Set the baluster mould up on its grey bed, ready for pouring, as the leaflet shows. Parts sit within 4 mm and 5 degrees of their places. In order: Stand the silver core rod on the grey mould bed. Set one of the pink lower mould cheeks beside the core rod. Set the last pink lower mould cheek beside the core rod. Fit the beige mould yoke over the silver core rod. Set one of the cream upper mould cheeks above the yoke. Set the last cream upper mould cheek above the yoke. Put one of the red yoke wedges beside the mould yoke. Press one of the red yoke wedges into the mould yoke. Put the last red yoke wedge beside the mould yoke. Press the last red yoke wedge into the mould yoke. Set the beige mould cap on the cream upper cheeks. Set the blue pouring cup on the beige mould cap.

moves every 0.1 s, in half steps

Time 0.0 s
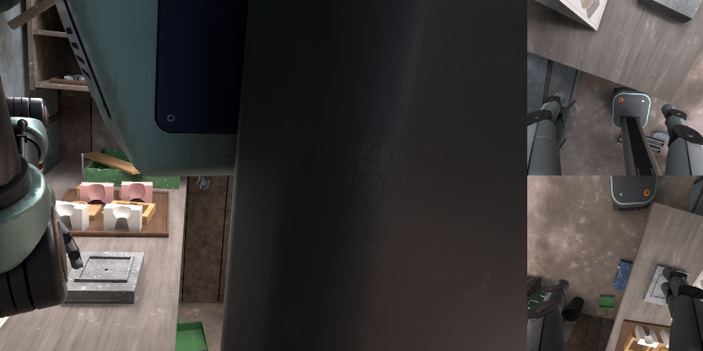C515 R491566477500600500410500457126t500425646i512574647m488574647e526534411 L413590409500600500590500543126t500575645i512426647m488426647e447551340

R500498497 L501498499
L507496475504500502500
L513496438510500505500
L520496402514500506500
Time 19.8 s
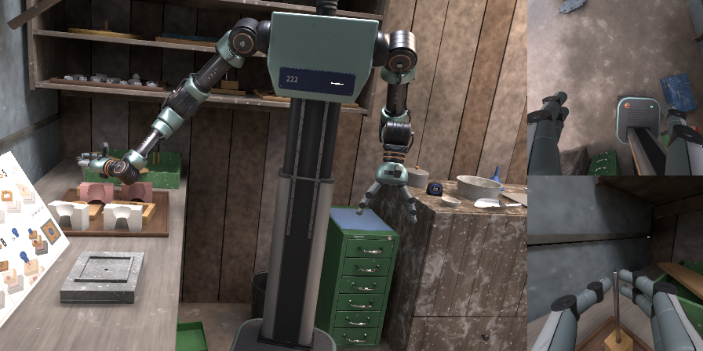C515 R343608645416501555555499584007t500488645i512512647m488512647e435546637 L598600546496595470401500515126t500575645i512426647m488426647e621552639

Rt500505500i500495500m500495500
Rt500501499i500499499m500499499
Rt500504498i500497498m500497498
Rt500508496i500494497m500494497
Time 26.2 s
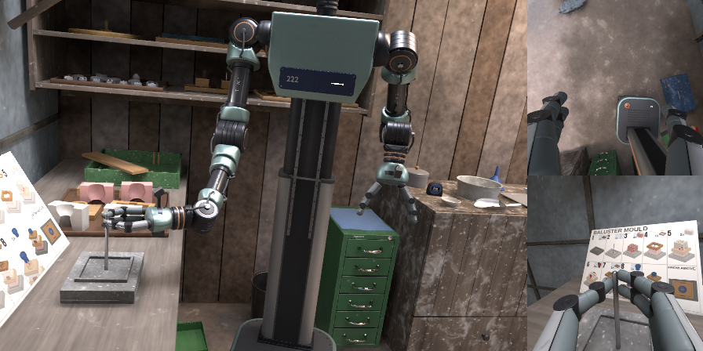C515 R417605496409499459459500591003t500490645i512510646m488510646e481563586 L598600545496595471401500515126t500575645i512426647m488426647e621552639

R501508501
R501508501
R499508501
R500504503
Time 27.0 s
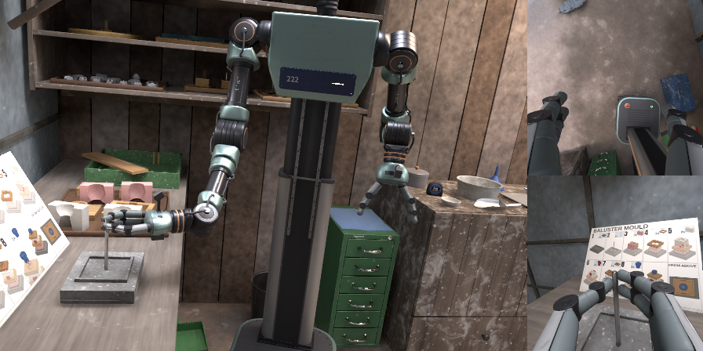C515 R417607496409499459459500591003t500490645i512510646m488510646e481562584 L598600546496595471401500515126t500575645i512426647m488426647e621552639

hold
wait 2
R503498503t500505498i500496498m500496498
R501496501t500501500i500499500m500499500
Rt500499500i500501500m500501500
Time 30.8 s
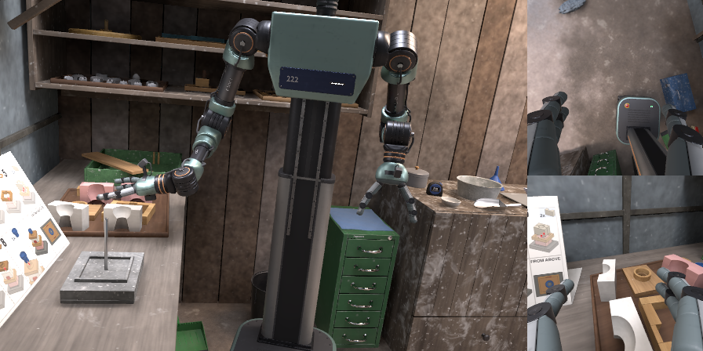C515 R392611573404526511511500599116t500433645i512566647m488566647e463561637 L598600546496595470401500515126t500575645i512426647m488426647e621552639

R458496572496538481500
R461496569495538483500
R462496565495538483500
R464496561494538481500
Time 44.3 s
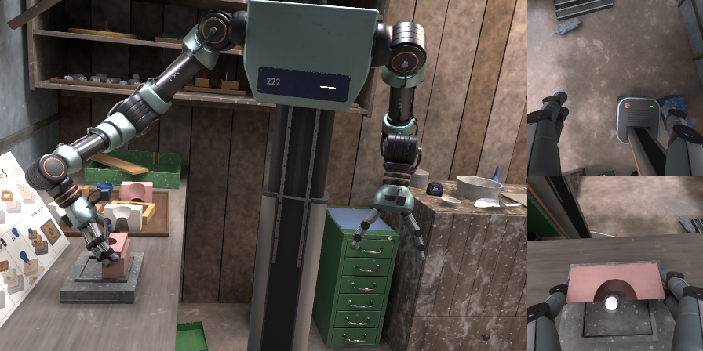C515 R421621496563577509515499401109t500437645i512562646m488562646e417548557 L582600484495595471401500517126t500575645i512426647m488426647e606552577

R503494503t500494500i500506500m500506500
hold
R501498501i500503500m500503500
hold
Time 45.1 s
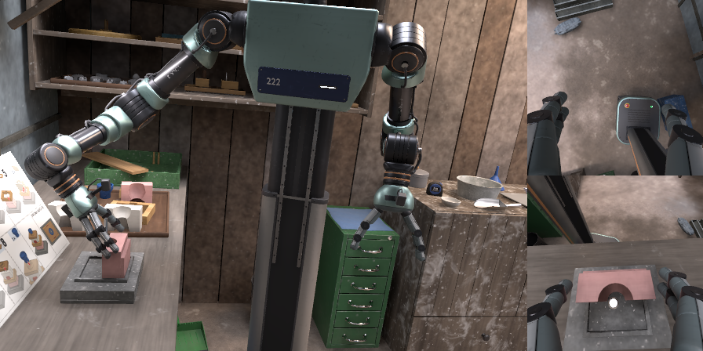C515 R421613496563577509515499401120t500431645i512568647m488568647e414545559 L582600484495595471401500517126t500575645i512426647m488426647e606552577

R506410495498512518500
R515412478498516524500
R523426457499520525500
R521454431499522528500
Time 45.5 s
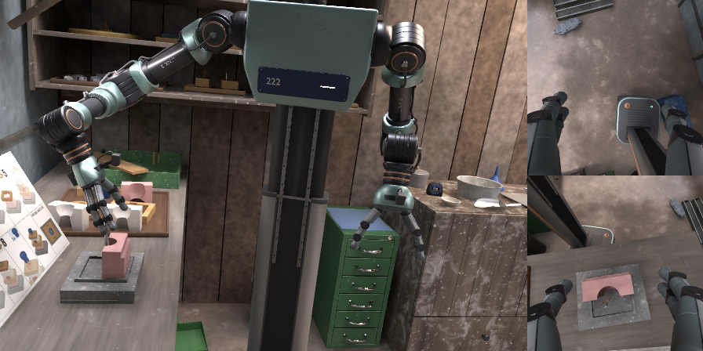C515 R423597489549587501503500400120t500431645i512568647m488568647e405532566 L582600484495595470401500517126t500575645i512426647m488426647e606552577

R511486415500522530500
R499514408500522530500
R483530412502522531500
R470540421503522533500
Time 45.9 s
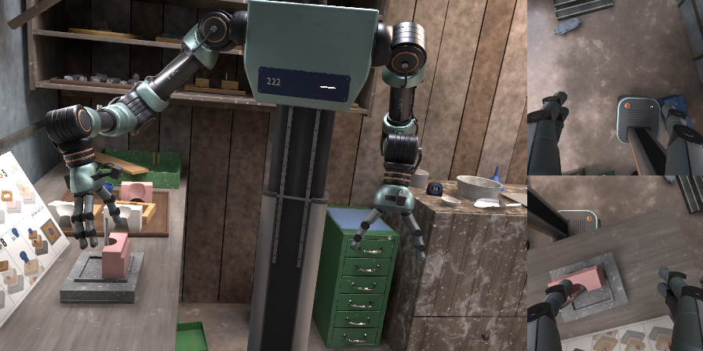C515 R421601471529596496488500401120t500431645i512568647m488568647e416546554 L582600484495595471401500517126t500575645i512426647m488426647e606552577

R460544428506522533500
R453544435506522533500
R448540442507520531500
R452532449506518527500
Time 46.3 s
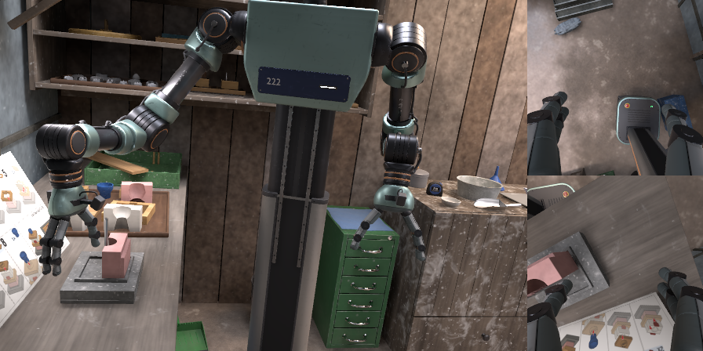C515 R411609458508600499473501404120t500431645i512568647m488568647e428554537 L582600484495595471401500517126t500575645i512426647m488426647e606552577

R463522461506512521500
R478510477502508514500
R492502494
hold
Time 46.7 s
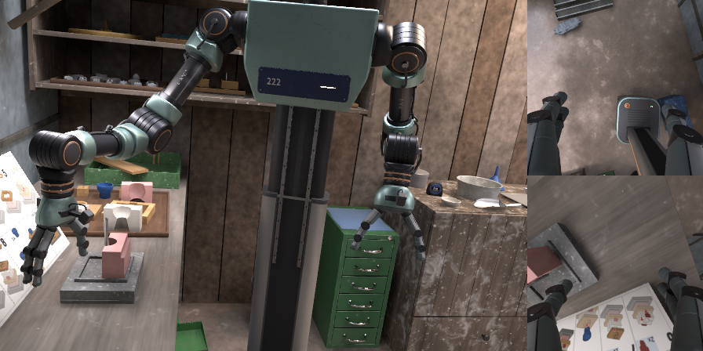C515 R407612453500600500468500405120t500431645i512568647m488568647e431553529 L582600483495595471401500517126t500575645i512426647m488426647e606552577

hold
hold
hold
B500501496
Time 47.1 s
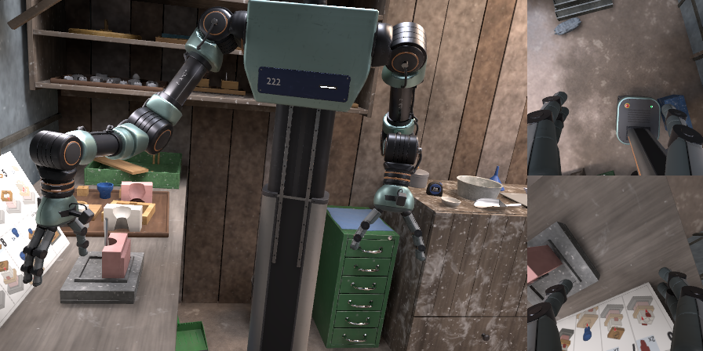C515 R407612453500600500468500405120t500431645i512568647m488568647e431554529 L582600484495595471401500517126t500575645i512426647m488426647e606552577

B500505486
B499510470
B499515455
B499520441
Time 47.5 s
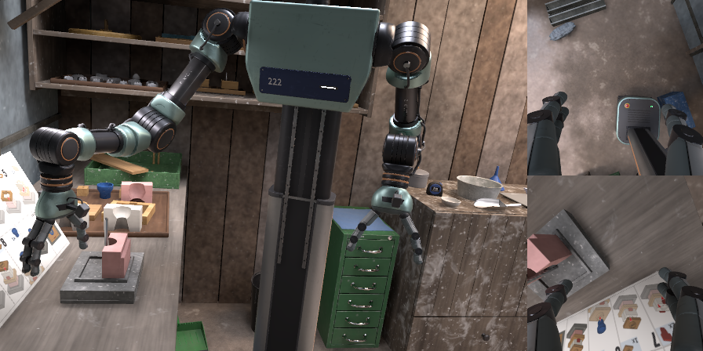C515 R401612465500600500459500409120t500431645i512568647m488568647e433554536 L578600479493595471403500526126t500575645i512426647m488426647e611552571

B499523432
B499525425
B500525423
B500525425
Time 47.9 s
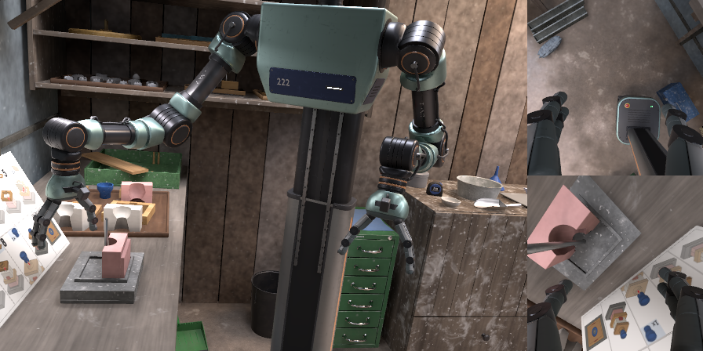C515 R394611493500600500441500419120t500431645i512568647m488568647e439554555 L571600469486595473411500546126t500575645i512426647m488426647e621552553

B500523431
B499519441
B499516452
B499511467
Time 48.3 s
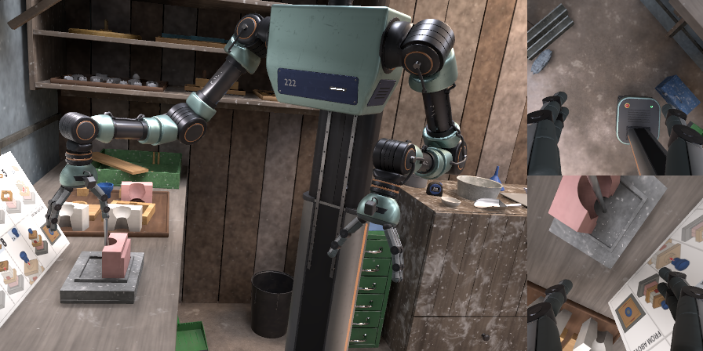C515 R393611514500600500429500430120t500431645i512568647m488568647e448554570 L563600462482595476419500559126t500575645i512426647m488426647e626552536

B500506482
B499499490
B495492484
B489485469
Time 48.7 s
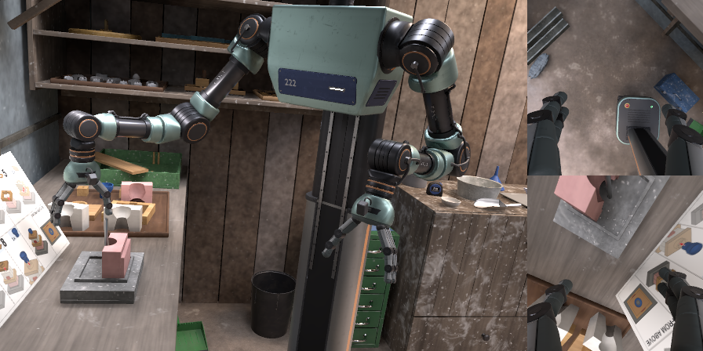C515 R391611522500600500426500433120t500431645i512568647m488568647e450554575 L559601463481596477422500563126t500575645i512426647m488426647e626552533

B483479453
B478475440
B474471431
B472469426
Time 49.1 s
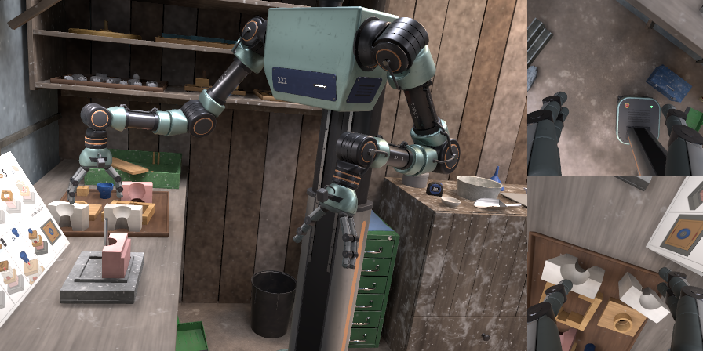C515 R386612566500600500415500447120t500431645i512568647m488568647e452554604 L541600478478595480434500575126t500575645i512426647m488426647e620552535

B472468424
B472469423
B475471431
B478474438
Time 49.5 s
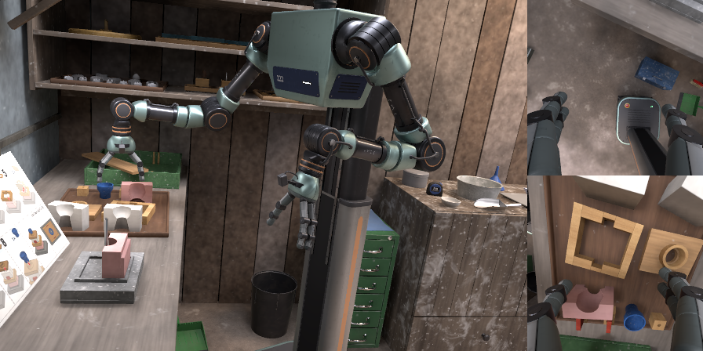C515 R389612616500600500406500465120t500431645i512568647m488568647e462554641 L522600499474595485451500587126t500575645i512426647m488426647e611552538

B483479450
B488485464
B493492480
hold
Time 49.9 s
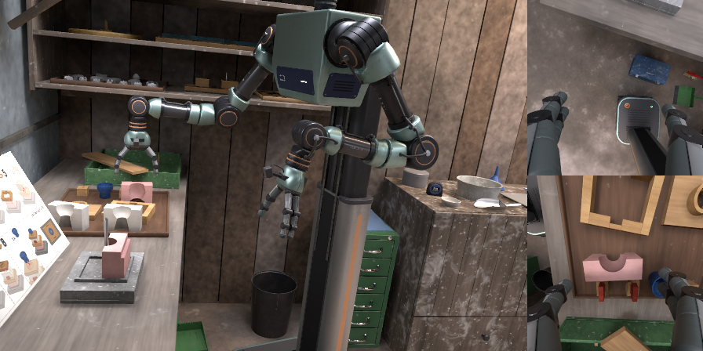C515 R394612638500600499403500474120t500431645i512568647m488568647e471554659 L516600509473595487459500591126t500575645i512426647m488426647e607552539

hold
hold
hold
hold
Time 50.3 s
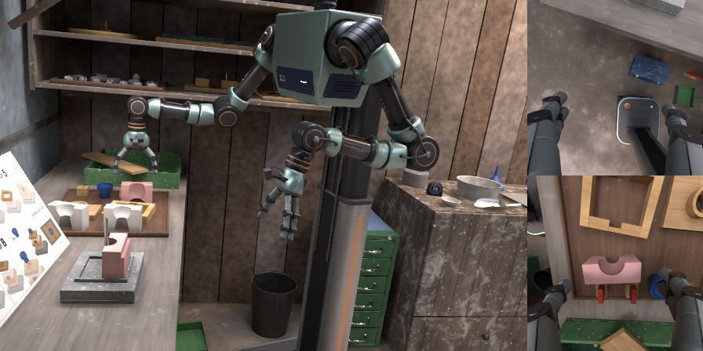C515 R394612636500600500404500474120t500431645i512568647m488568647e470554658 L516601507473596488459500591126t500575645i512426647m488426647e607552539

hold
hold
hold
hold
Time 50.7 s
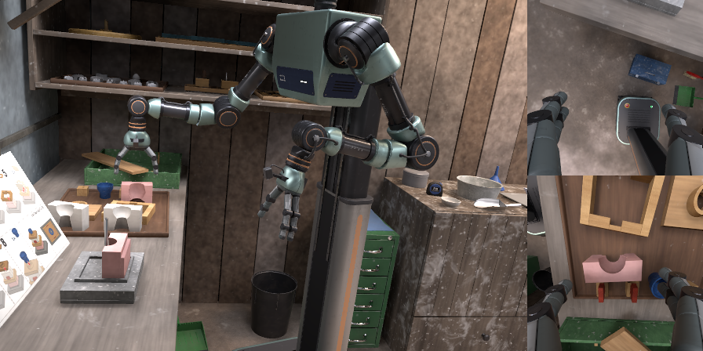C515 R394612637500600500404500474120t500431645i512568647m488568647e471554659 L516600508473595488459500591126t500575645i512426647m488426647e607552540

hold
R506516503
R508534506500502500500
R510530505
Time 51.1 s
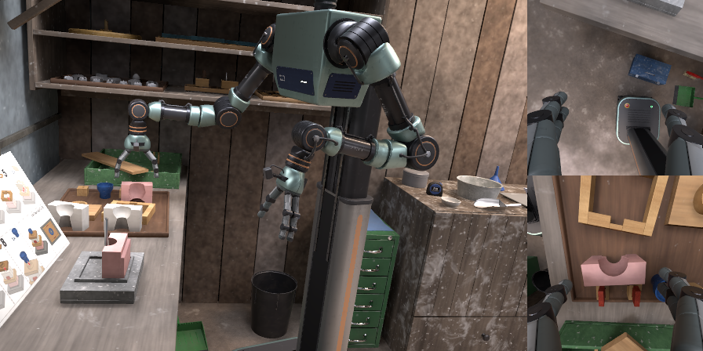C515 R395616637500600500403500475120t500431645i512568647m488568647e471554658 L516600508473595488459500591126t500575645i512426647m488426647e607552540

hold
R503498500
hold
R501502501
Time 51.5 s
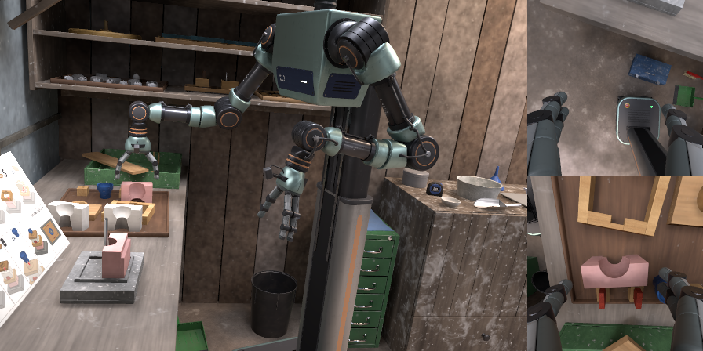C515 R395617637500600500403500475120t500431645i512568647m488568647e472554658 L516600508473595488459500591126t500575645i512426647m488426647e607552540

R501524501
R503546503
R504554502
R501544501
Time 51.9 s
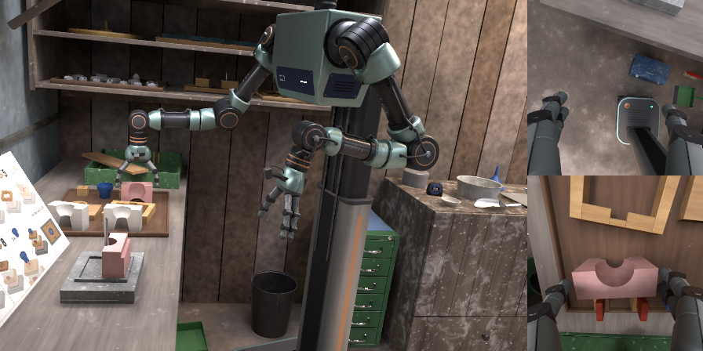C515 R395626638500600500403500475120t500431645i512568647m488568647e472555656 L516600508473595488459500591126t500575645i512426647m488426647e607552540

R501524499
hold
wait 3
Rt500506500i500496500m500496500
Rt500507500i500495500m500495500
